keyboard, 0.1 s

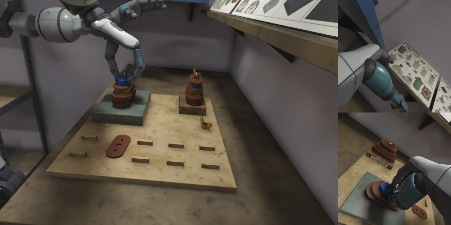R -123 216 693, 3 100 -2, 100 -3 -9, 22, tips 22 37 153, 31 78 154, 6 79 154. L -74 28 920, 70 -8 -71, -65 34 -68, 119, tips 21 13 152, 30 -130 154, 6 -130 154. Camera 350, 3 43 90, 100 -7 0

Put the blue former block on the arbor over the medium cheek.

R> d1 r2 x15 L> f1
